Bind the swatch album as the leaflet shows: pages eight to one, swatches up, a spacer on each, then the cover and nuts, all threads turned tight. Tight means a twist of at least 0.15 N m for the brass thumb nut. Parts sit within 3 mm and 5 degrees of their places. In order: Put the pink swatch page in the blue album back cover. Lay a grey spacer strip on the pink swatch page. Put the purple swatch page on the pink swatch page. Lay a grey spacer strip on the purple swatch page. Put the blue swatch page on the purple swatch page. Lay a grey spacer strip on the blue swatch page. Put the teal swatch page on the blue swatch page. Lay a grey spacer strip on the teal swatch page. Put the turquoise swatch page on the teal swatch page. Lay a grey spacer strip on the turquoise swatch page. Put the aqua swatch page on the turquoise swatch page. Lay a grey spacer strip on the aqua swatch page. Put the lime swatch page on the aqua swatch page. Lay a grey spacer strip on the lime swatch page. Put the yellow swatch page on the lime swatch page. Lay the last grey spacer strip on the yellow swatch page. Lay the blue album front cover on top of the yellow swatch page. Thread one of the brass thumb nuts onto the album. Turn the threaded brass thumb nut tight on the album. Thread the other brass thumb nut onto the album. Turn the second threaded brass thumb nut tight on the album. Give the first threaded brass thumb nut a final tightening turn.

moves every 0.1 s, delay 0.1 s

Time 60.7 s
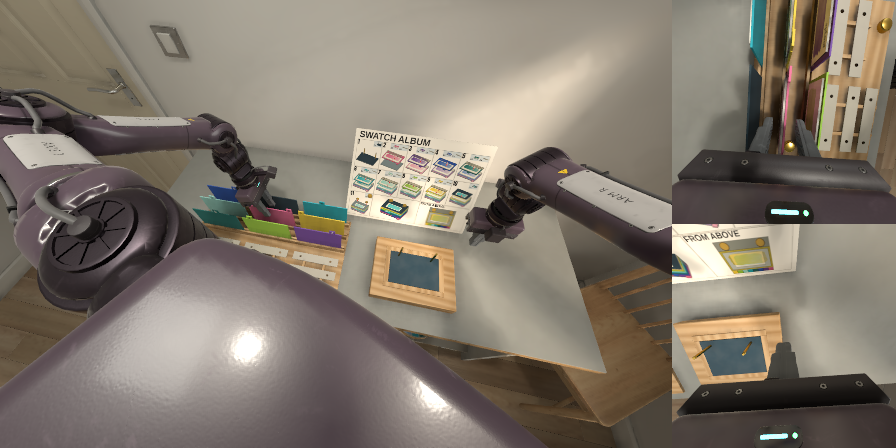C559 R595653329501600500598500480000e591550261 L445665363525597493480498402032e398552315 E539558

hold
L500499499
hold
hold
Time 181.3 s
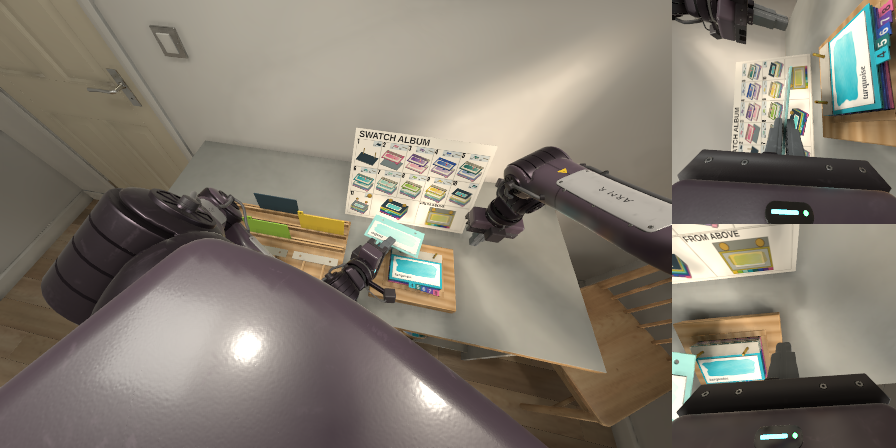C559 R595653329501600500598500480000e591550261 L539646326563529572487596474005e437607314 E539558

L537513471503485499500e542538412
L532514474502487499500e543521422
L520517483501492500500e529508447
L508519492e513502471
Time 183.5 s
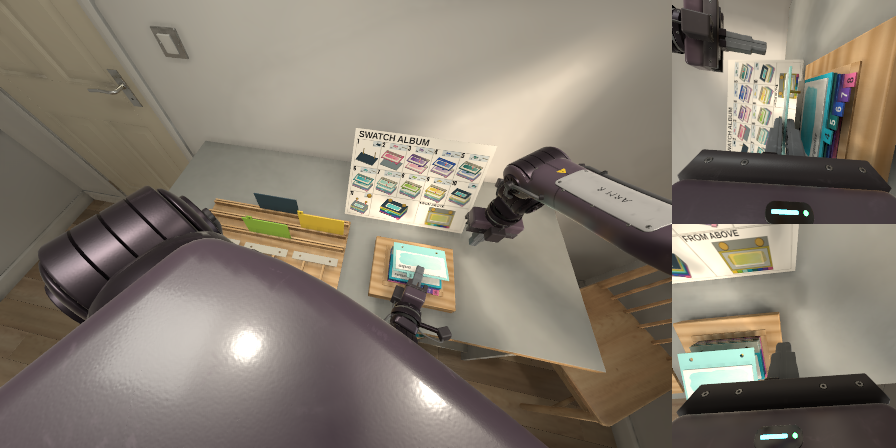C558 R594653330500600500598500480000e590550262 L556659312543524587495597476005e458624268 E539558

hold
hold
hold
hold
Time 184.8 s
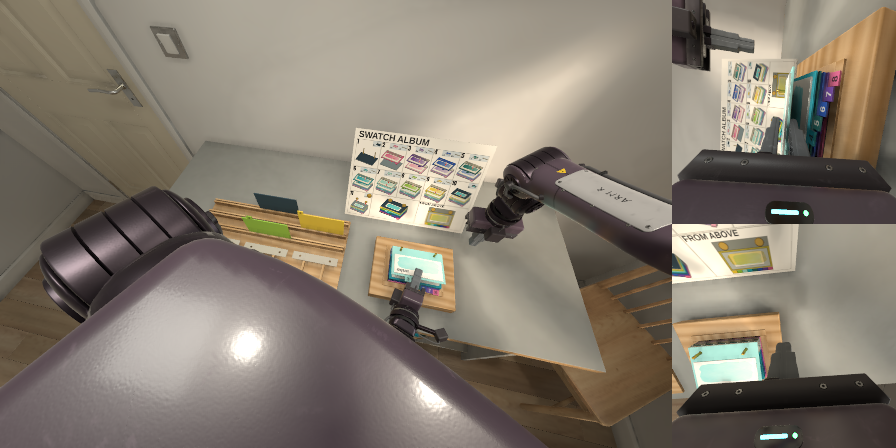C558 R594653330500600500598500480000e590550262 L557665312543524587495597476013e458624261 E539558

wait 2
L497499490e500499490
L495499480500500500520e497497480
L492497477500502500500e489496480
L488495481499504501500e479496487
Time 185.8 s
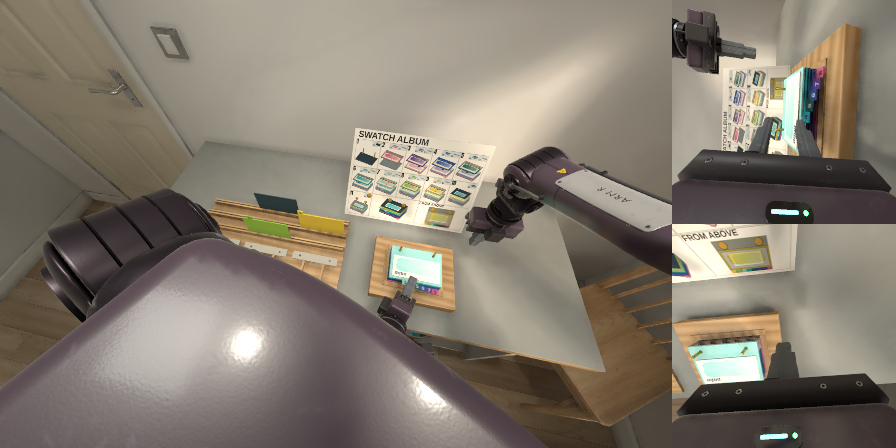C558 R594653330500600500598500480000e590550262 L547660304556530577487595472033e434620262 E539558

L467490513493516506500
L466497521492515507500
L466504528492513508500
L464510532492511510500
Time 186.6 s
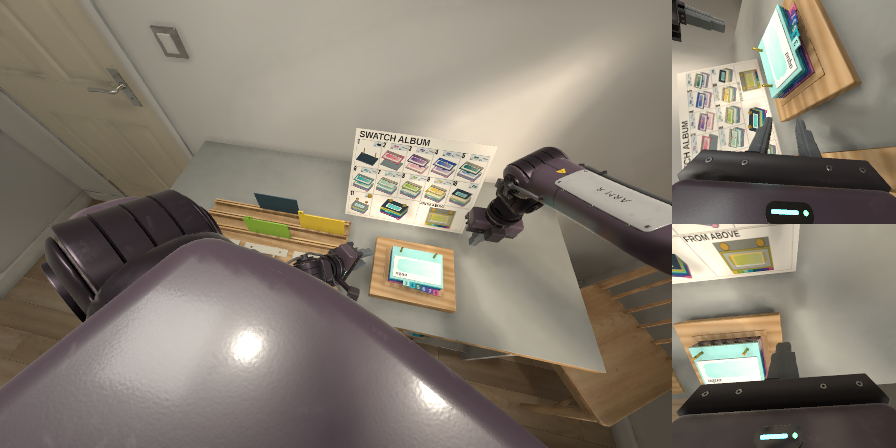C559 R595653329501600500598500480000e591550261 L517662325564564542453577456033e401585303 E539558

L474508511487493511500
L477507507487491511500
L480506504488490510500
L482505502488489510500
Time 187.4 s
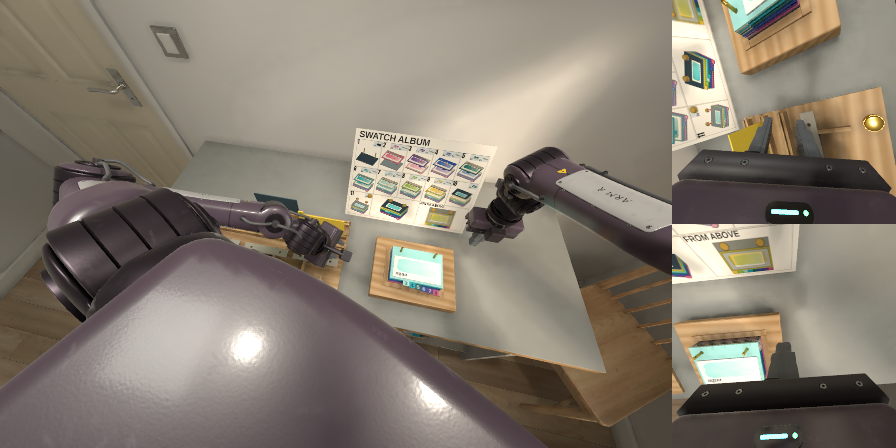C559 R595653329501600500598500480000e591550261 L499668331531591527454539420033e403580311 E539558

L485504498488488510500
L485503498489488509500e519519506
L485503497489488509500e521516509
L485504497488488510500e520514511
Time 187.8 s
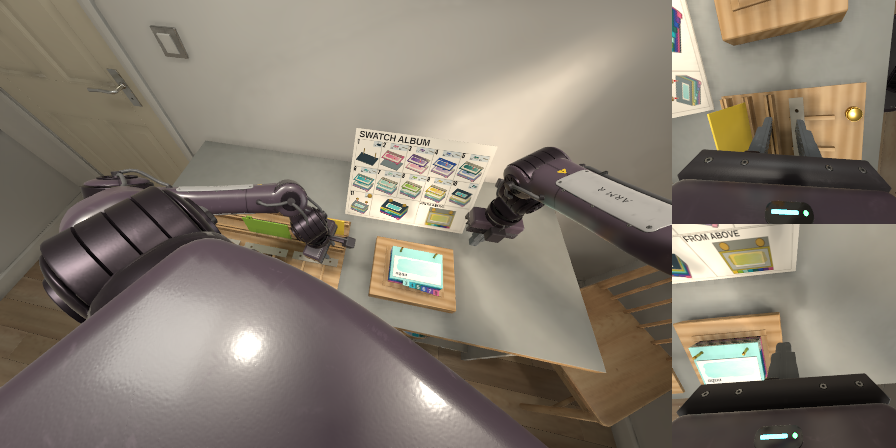C559 R595653329501600500598500480000e591550261 L492669331514598515466519408033e409587313 E539558

L484509497489489509500e518507512
L483513497490491508500e513502511
L485516499494495505500e506497508
L488517500498498502500e500494505
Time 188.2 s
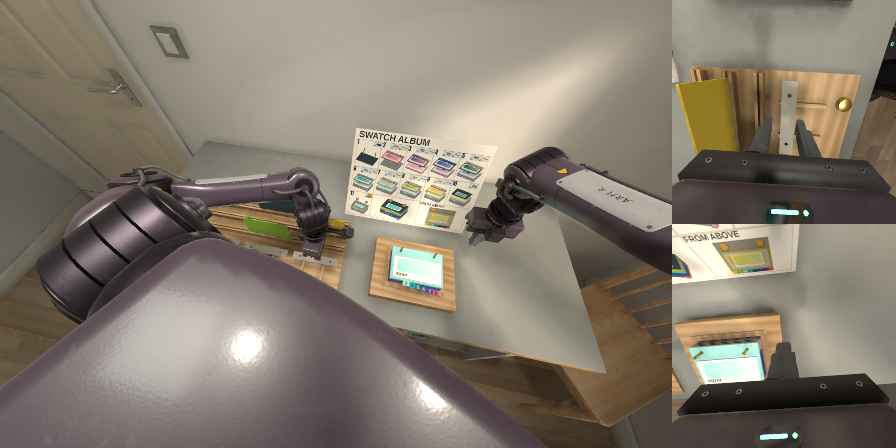C559 R595653329501600500598500480000e591550261 L484674331501600501479501402033e413587317 E539558

L493511500e499496503
hold
hold
hold
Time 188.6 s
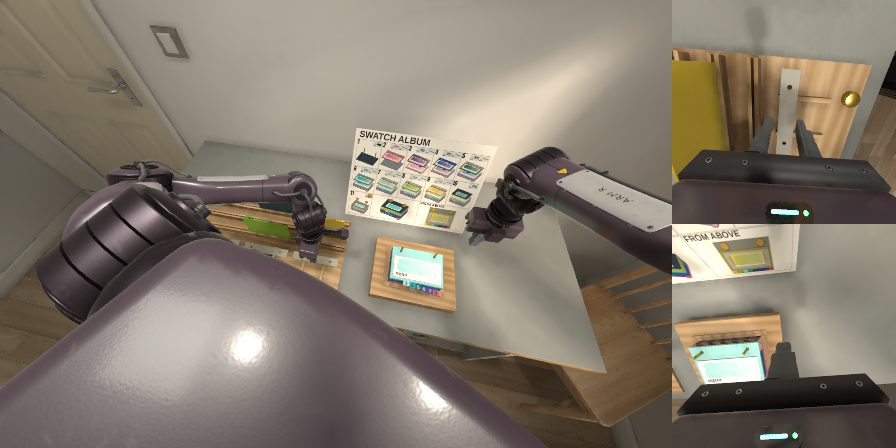C559 R595653329501600500598500480000e591550261 L482678331500600500480500402033e413586318 E539558

hold
hold
L501499498
hold
hold
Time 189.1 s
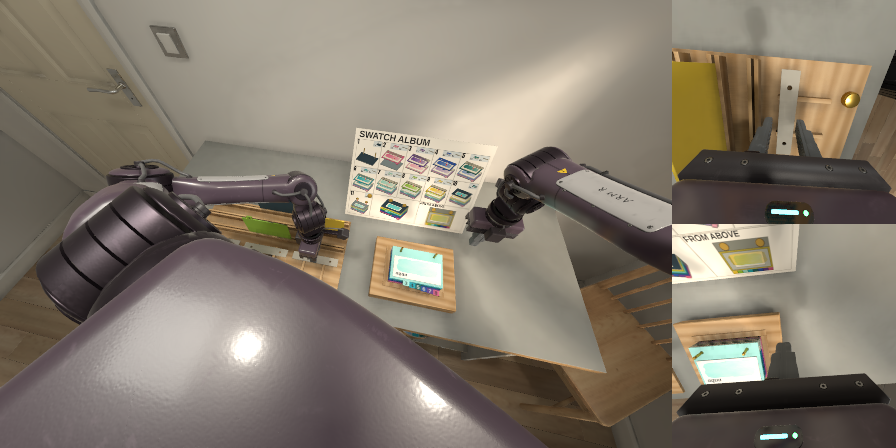C559 R595653329501600500598500480000e591550261 L482678331500600500480500402033e413586318 E539558

hold
L500501498499500496500
L499502497499499493500
L498502497498499491500
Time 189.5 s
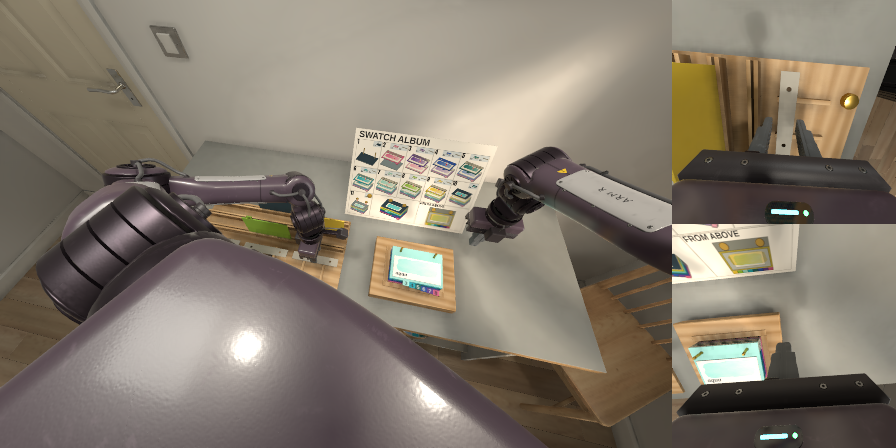C559 R595653329500600500598500480000e591550261 L482678331503600499480500402033e411585318 E539558

L499501497498500489500
L499502498498500488500
L500503498498500489500
L500506498499500492500
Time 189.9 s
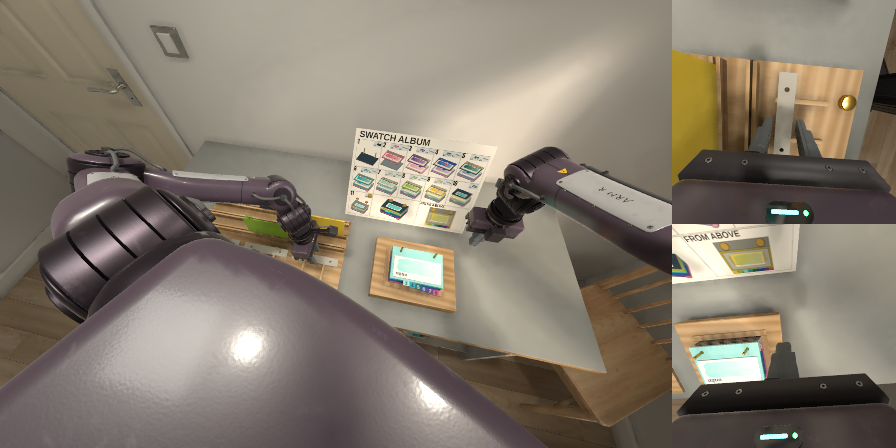C559 R595653329501600500598500480000e591550261 L482680330519598496481500402033e405577316 E539558

L500509498499500495500
L499510498
L500507498500500499467
L500504499
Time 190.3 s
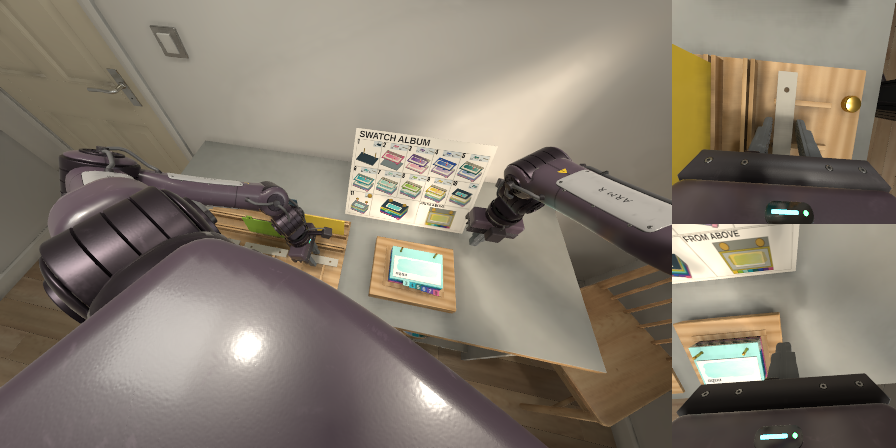C559 R595653329500600500598500480000e591550261 L482684330525597495480500402033e404576315 E539558

hold
hold
hold
hold
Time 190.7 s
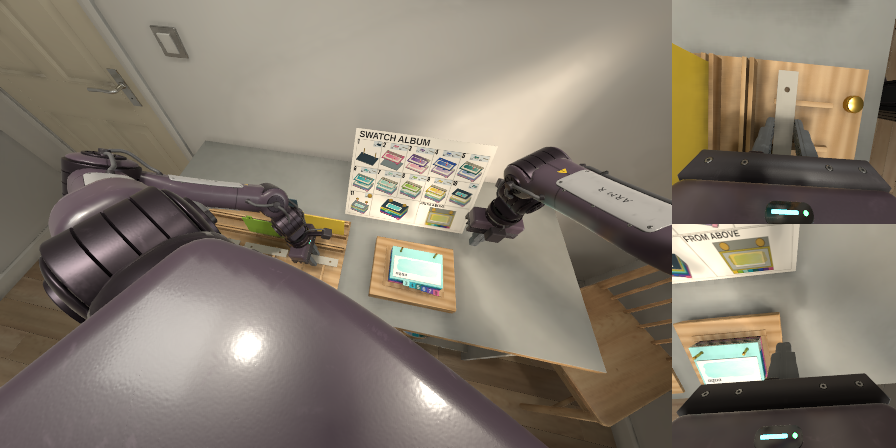C559 R595653329500600500598500480000e591550261 L482685330526597495480500402026e404576315 E539558

hold
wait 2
L500488498
L501475498
L508469496
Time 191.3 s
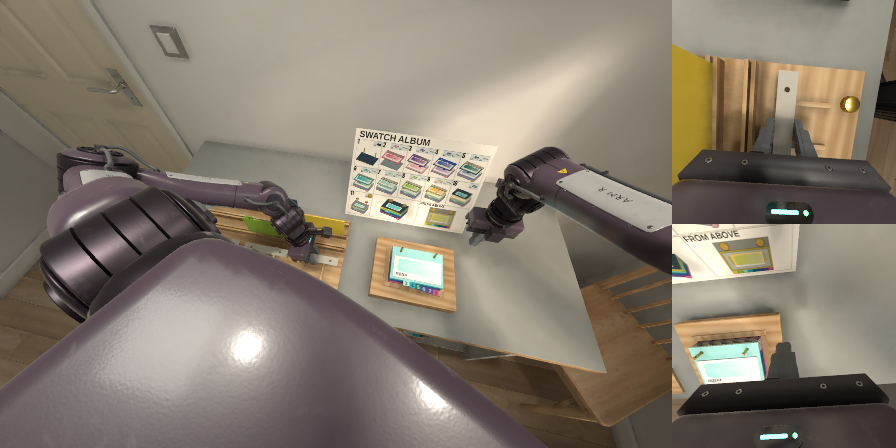C559 R595653329501600500598500480000e591550261 L482679330526597495480500402026e403572316 E539558

L517469494
L531475491
L542483489
L547486488
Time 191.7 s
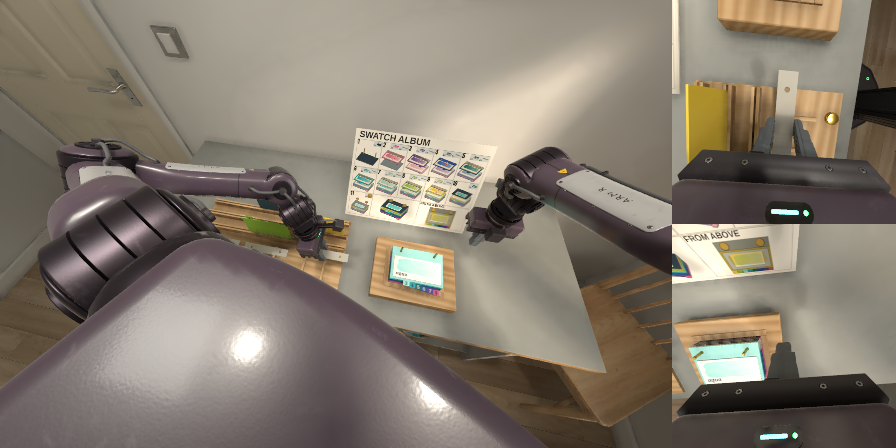C559 R595653329501600500598500480000e591550261 L495669327526596495480500402026e407578317 E539558

L548487487
L548488488
L549489490e548525515
L549490493e551510523
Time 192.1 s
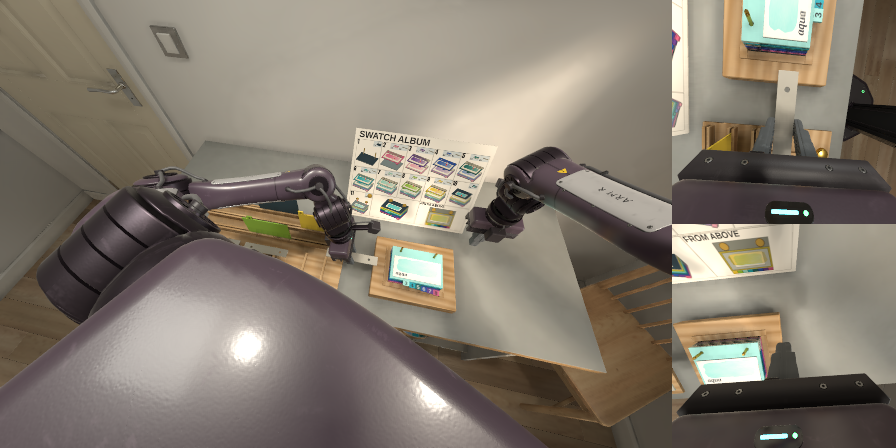C559 R595653329501600500598500480000e591550261 L516664322526596495480500402026e424594321 E539558

L549491497e552501525
L549493501e553495524
L550495504e553489522
L550496507e552486518
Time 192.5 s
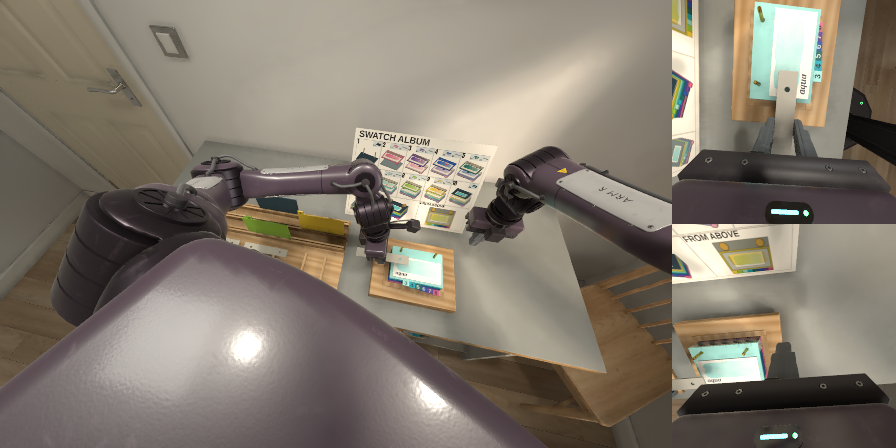C559 R594653329501600500598500480000e591550261 L538661323525597495480500402026e446592331 E539558

L548496510e550490510
L545497510
L539499508
L526505505
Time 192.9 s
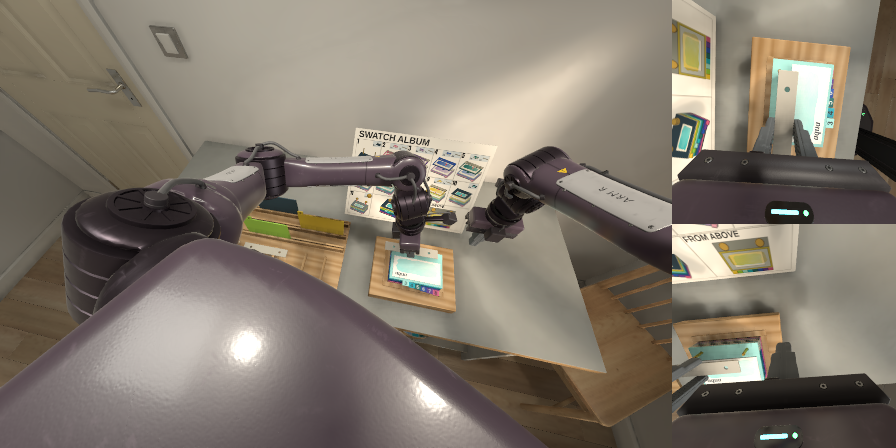C559 R594653329500600500598500480000e590550261 L555660327525597494480499402026e462589334 E539558

L512510502
L503508500
hold
L499500499
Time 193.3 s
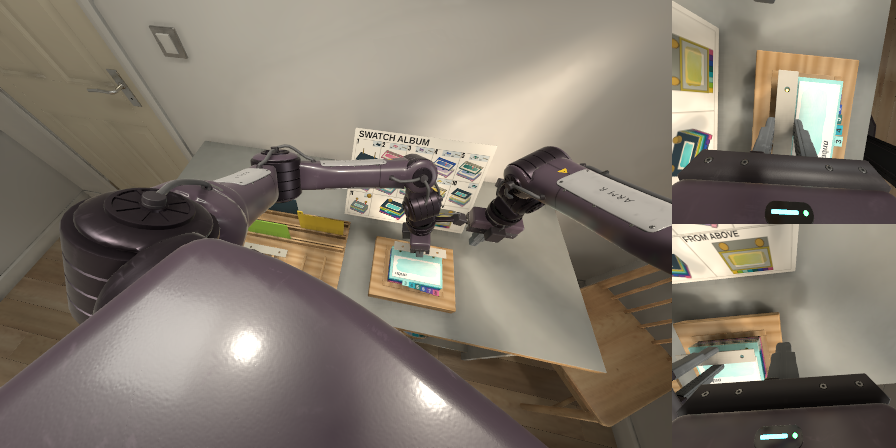C559 R594653329500600500598500480000e590549261 L560664329525597495480500402026e469590332 E539558

hold
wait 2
L499499499
L499500499
L499501499
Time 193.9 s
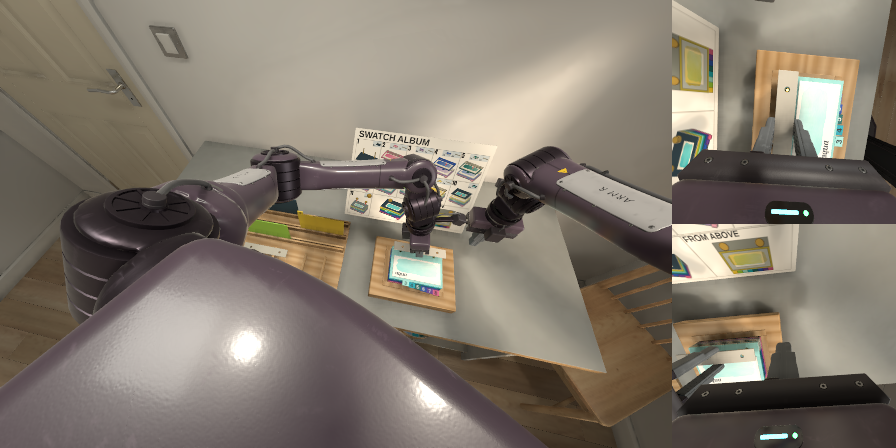C559 R594653329500600500598500480000e590550261 L560664329526597495480500402026e468590332 E539558

L499503499
L500503498
L500503498
hold
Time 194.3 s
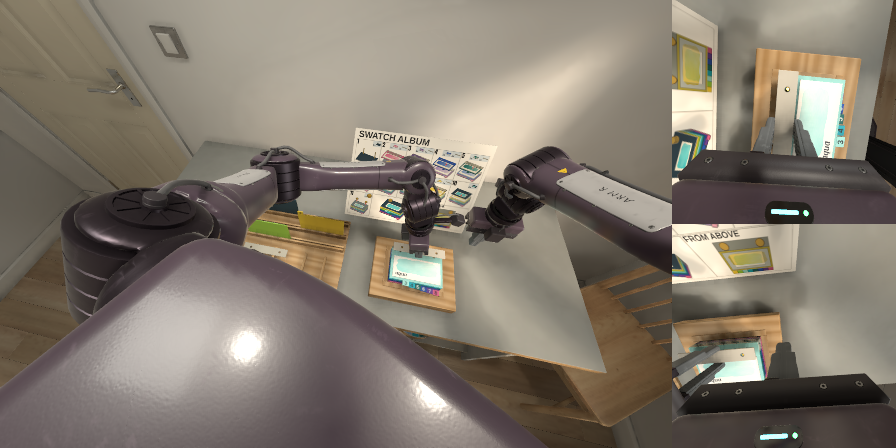C559 R594653329500600500598500480000e590550261 L560665329526597495480500402026e469590332 E539558

hold
hold
hold
hold
L499499499
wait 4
L500501499
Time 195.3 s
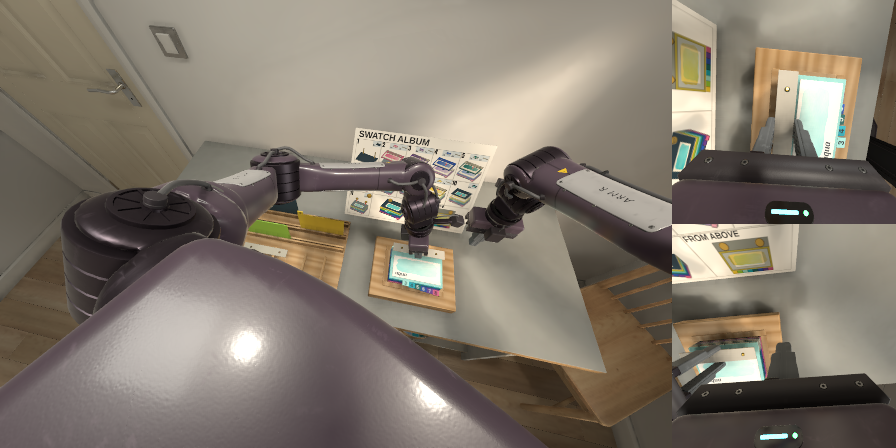C559 R594653329500600500598500480000e590550261 L560666329526597495480500402026e468591332 E539558

L500506499
L500509499500500500510
L499507499500500500508
hold
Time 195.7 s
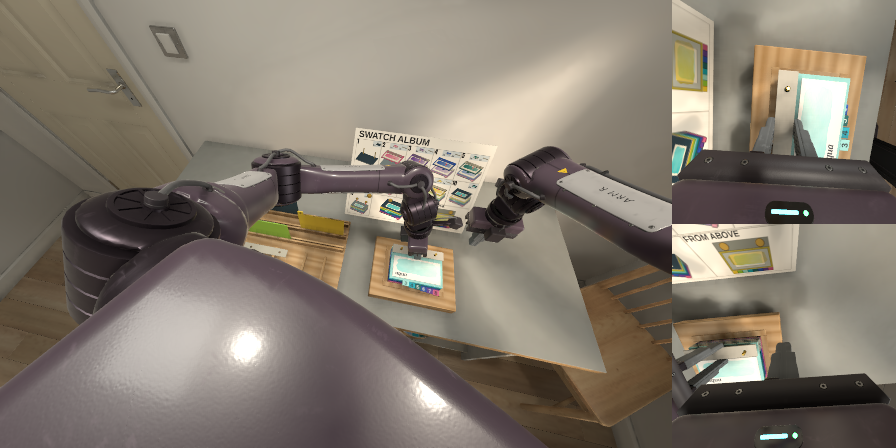C559 R594653329500600500598500480000e590550261 L560669329525597495480500402026e469592331 E539558

hold
hold
hold
hold
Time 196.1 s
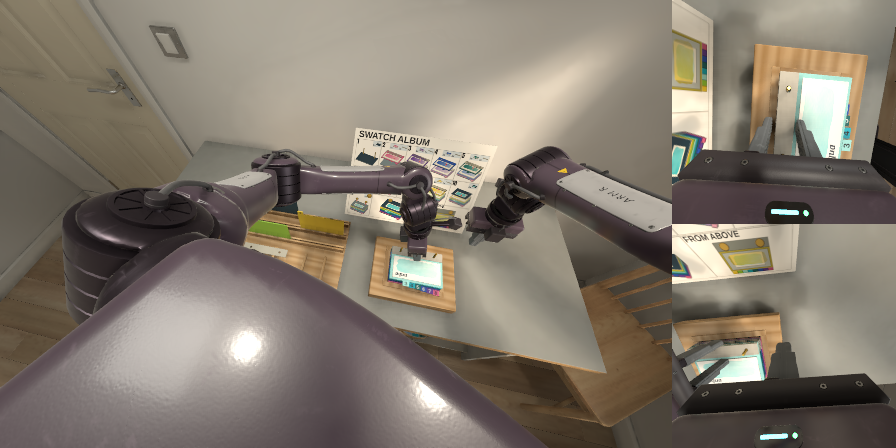C559 R594653329500600500598500480000e590550261 L560669329526597495480500402034e469592331 E539558

hold
L500486498
L496473499
L481472501500500500497
L463478502e469486512
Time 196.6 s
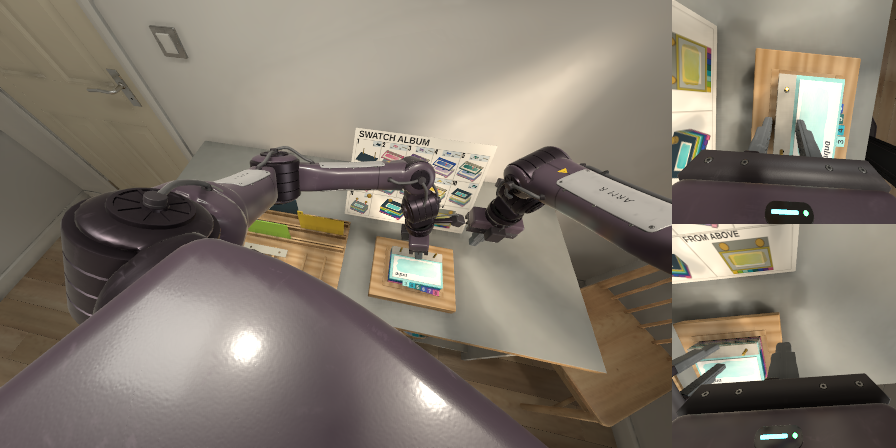C559 R594653329500600500598500480000e590550261 L558662329526596495480500402034e465589333 E539558

L451484502e458482512
L447488503e453484507
L445492502
L446492502
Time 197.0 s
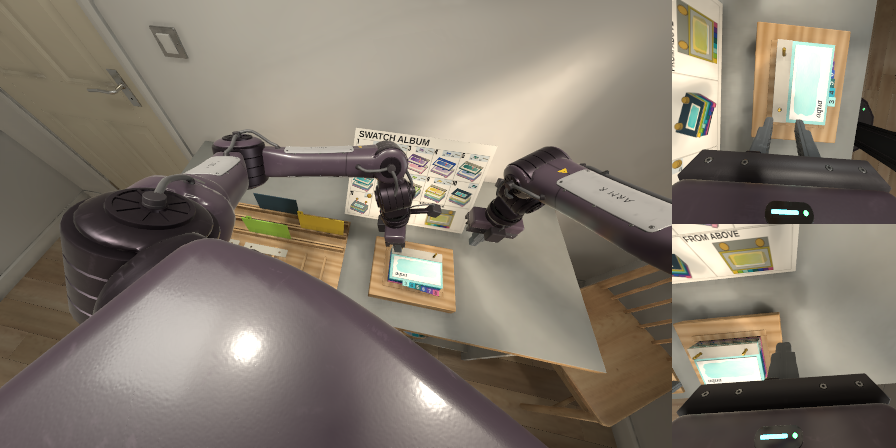C559 R594653329500600500598500480000e591550261 L538656330526596495480500402031e443582336 E539558

L446492502
L446492503
L446493503
L447494503
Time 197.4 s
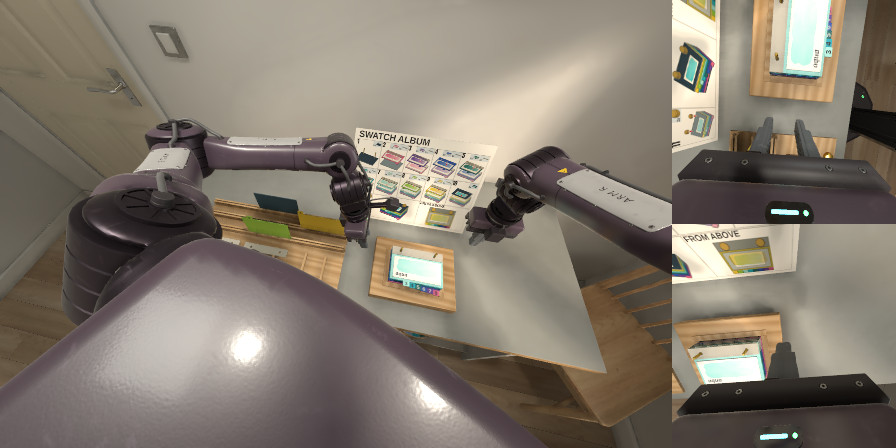C559 R594653329500600500598500480000e591550261 L517653331526597495480500402031e426575333 E539558

L447495504
L446495504499500501500
L446496504
L446497505
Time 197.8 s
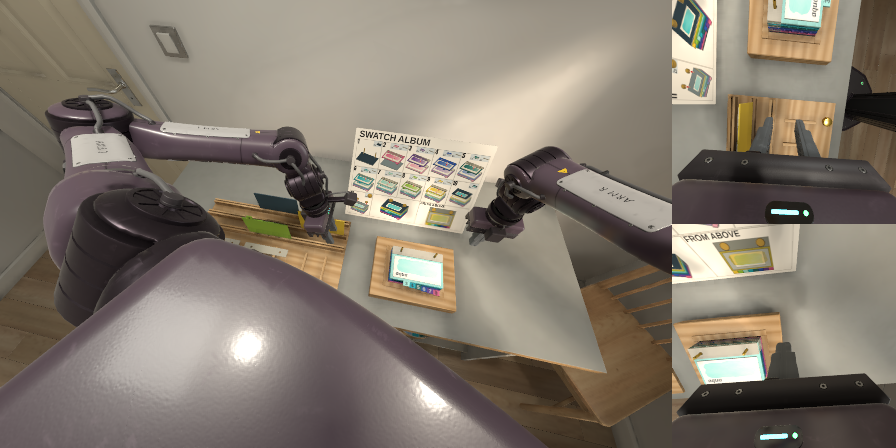C559 R595653329500600500598500480000e591550261 L490650334525597494480499402031e403554322 E539558

L446497505
L446497505
L446497505
L446497505
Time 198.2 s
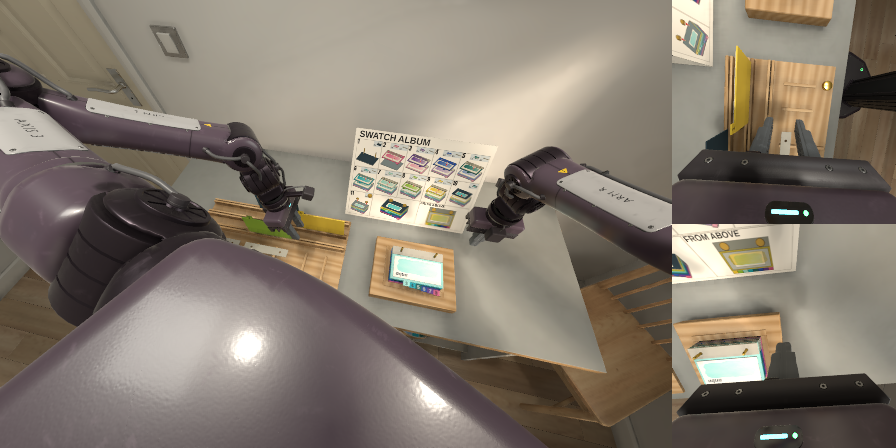C559 R595653329500600500598500480000e591550261 L466649336525597494480499402031e396534310 E539558

L448498504
L453498504
L463498503
L474498502
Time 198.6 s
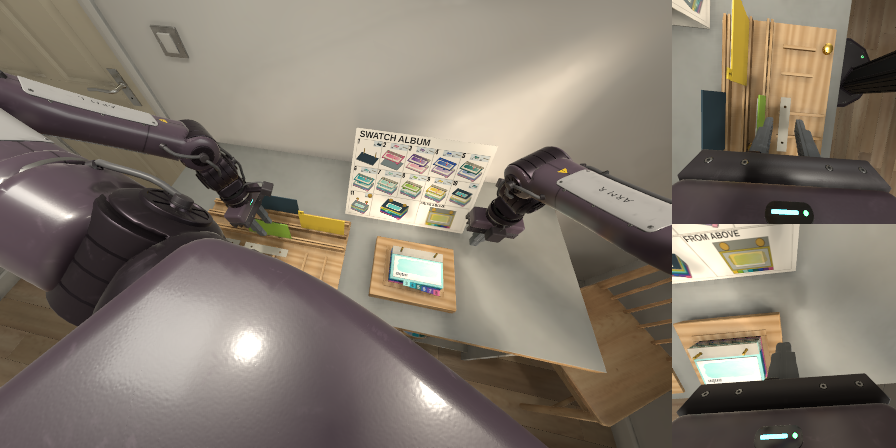C559 R595653329500600500598500480000e591550261 L447649339525597494480499402031e395525304 E539558

L486499500
L496499499
hold
hold
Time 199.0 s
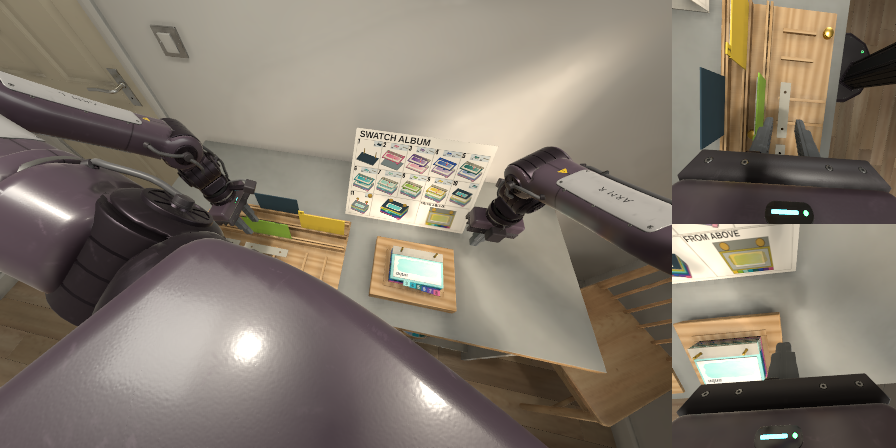C559 R595653329500600500598500480000e591550261 L440648339525597494480499402031e396523302 E539558

hold
hold
hold
L501500498
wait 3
L502502509
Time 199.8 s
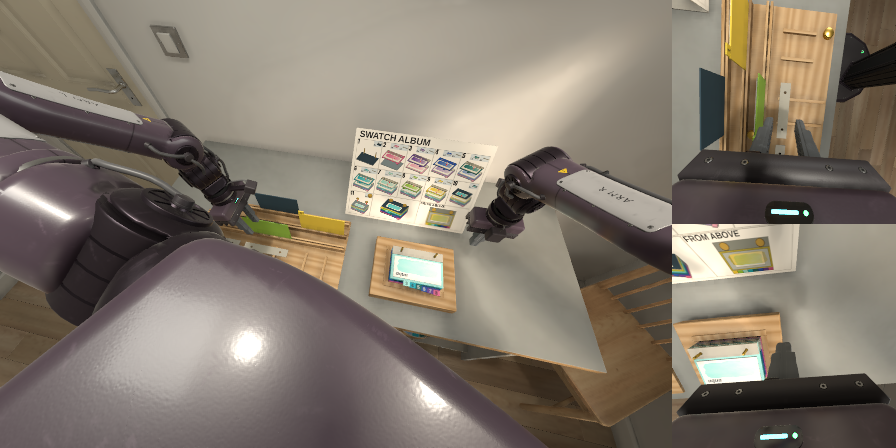C559 R595653329500600500598500480000e591550261 L440649339525597494480499402031e395523302 E539558

L505506519
L507511525
L507514525499501500500
L505519516
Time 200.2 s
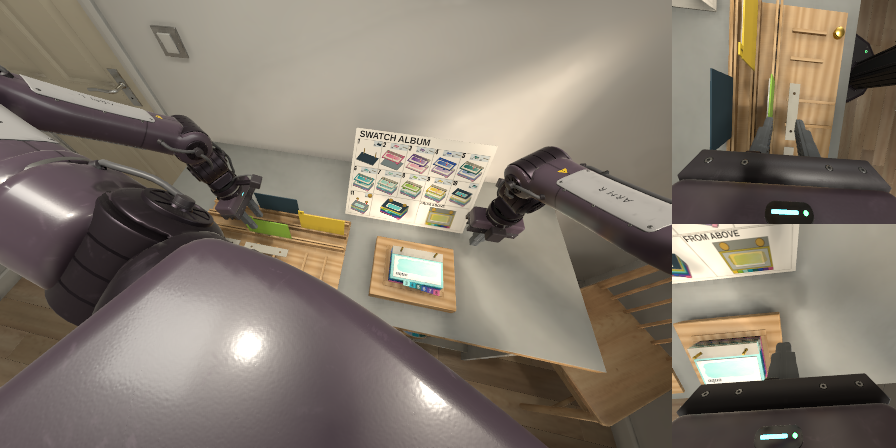C559 R595653330501600500598500480000e591550261 L442652347525597494480499402031e396529307 E539558

L502523506
L500523500
L499520498501500500469
L499512498
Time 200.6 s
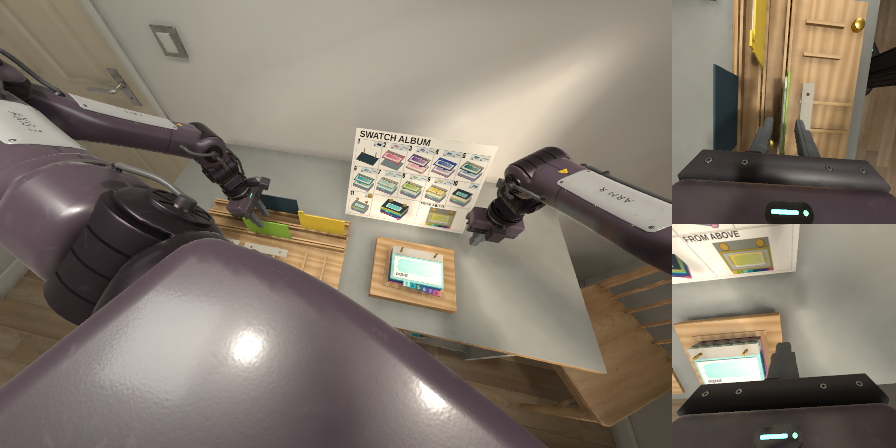C559 R595653329501600500598500480000e591550261 L443662351525597492479498402031e398539314 E539558

L500504499
hold
hold
hold
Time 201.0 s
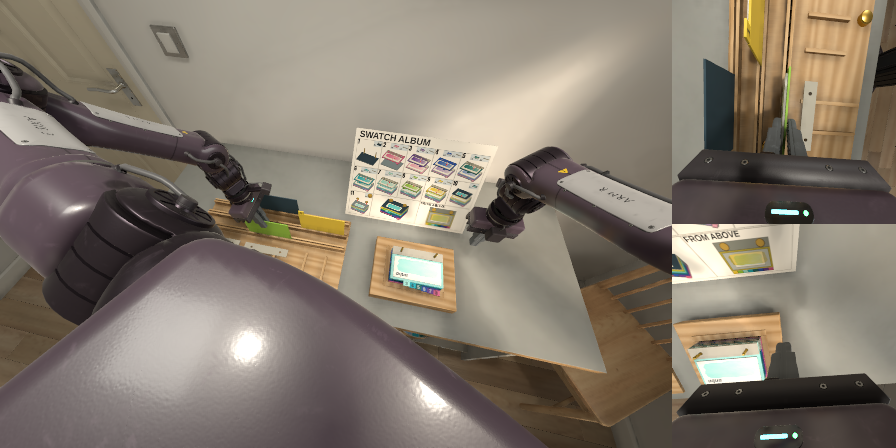C559 R595653329500600500598500480000e591550261 L443665351525597493479498402006e398540314 E539558

hold
L500499497
hold
hold
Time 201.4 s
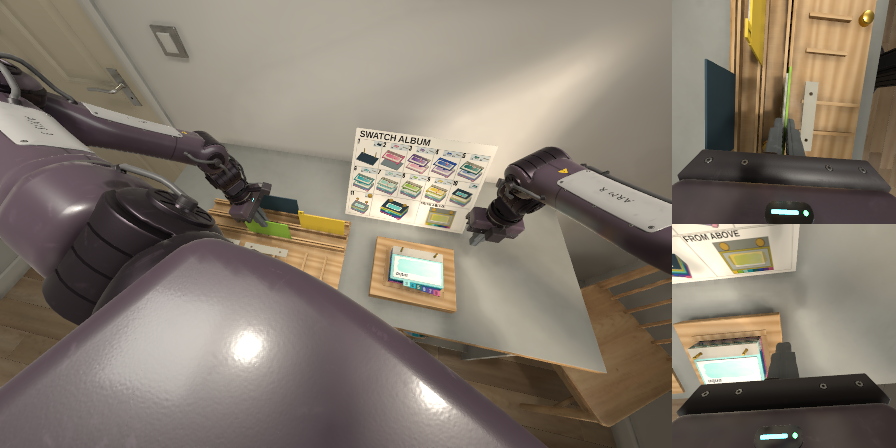C559 R595653329500600500598500480000e591550261 L443665351525597494480499402005e398540314 E539558

L500487497
L500474497501500500500
L500462494505502498500
L501456491510504497500e493464472
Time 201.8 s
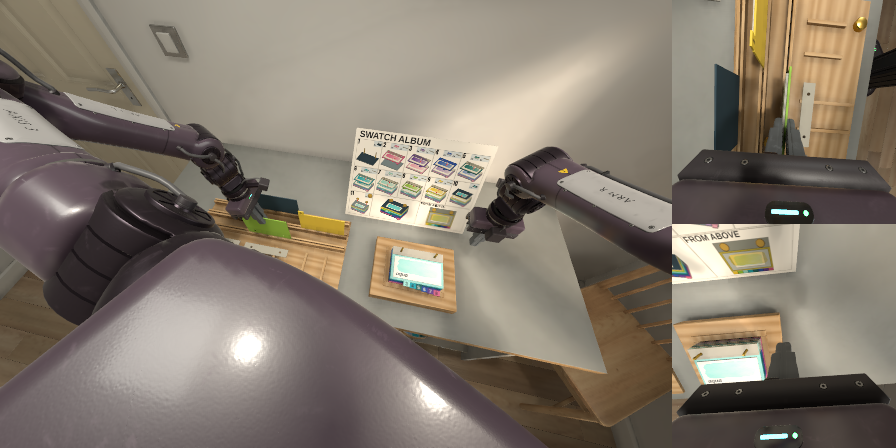C559 R595653329500600500598500480000e591550260 L443655350526597496479502402005e396531309 E539558

L502454490514504496500e493462464
L506456490516504495500
L513464491517506494500
L523475494516507493500
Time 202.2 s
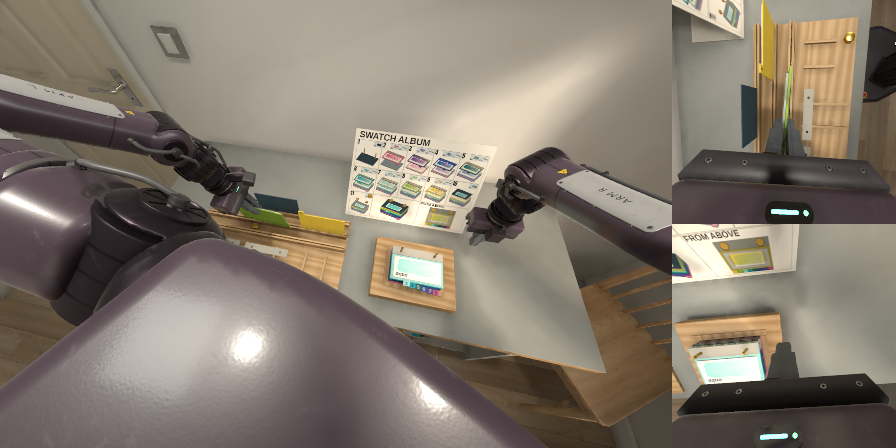C558 R595653329500600500598500480000e591550261 L445639347531594514474523406005e395519297 E539558

L534487498515508493500
L543497500514508492500
L548502501514509491500
L550504501514509491500
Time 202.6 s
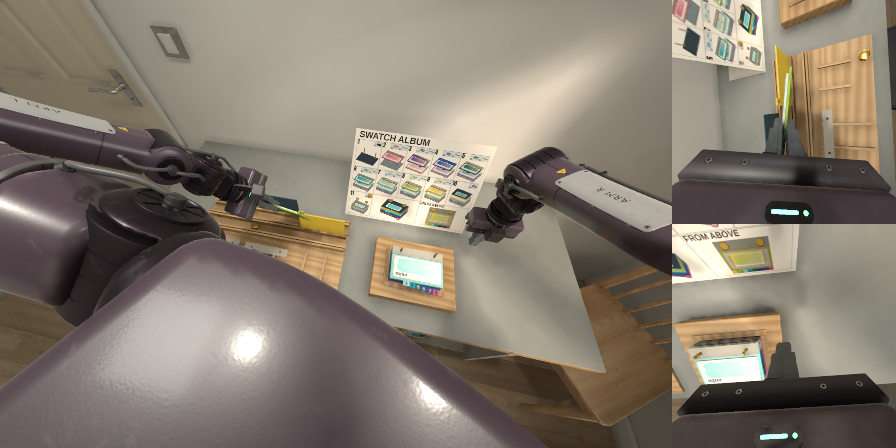C559 R595653330500600500598500480000e591550261 L463635347546583531466549420005e393519293 E539558

L550505500514509492500
L550504499514509492500
L550504500514509491500
L549505500514509491500
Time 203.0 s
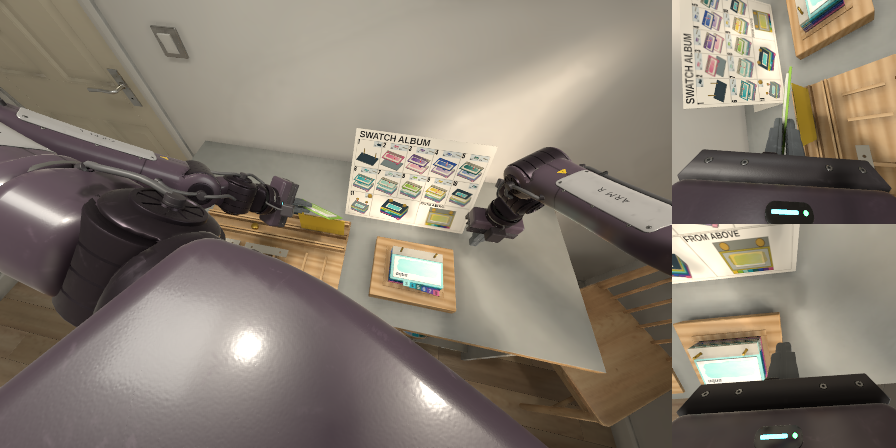C559 R595653329501600500598500480000e591550261 L485637348561569540464569437005e394533306 E539558

L550506498515508492500
L552506495515507492500
L553507491514504492500
L552507487513501493500
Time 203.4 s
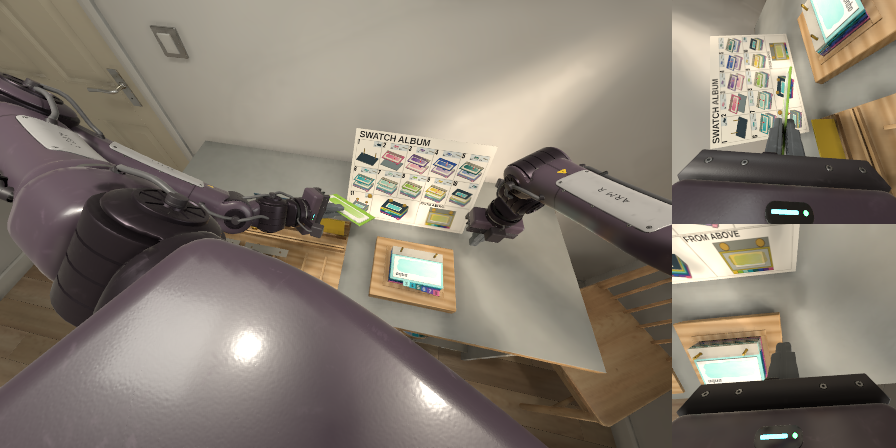C559 R595653329501600500598500480000e591550261 L505640348571554545466583455005e398548316 E539558

L549508481511498494500
L546509476510494495500
L543510471508490496500e551572505
L540511468507487497500
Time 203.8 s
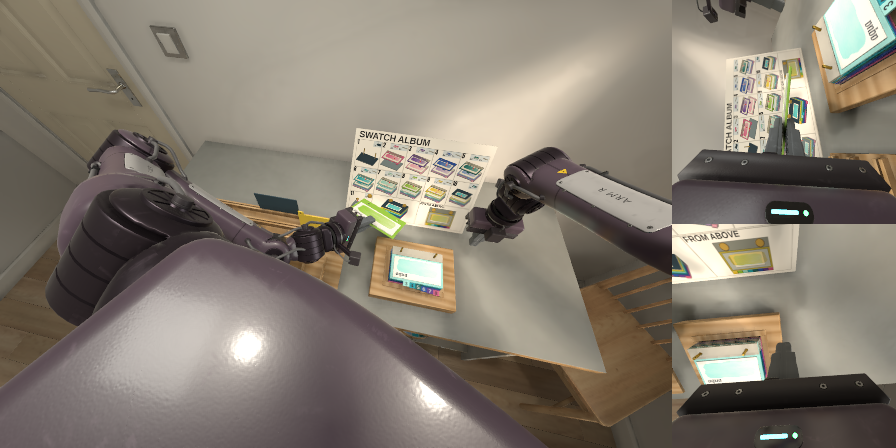C559 R595653329501600500598500480000e591550261 L526644340572539557476591468005e412575324 E539558

L538511465506486497500e558576473
L537511463505485497500e554575450
L535510464505485497500e550566432
L534510465506485497500e548552420
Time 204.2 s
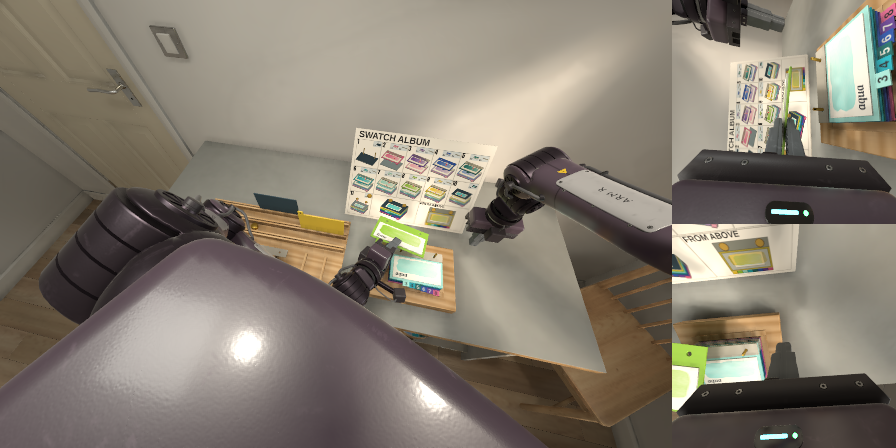C559 R594653329500600500598500480000e591550261 L544649324558530575488595472005e441614305 E539558

L532511467505485498500e546537416
L528513471504487498500e542521422
L517516481503492499500e527508445
L506518491e511502470
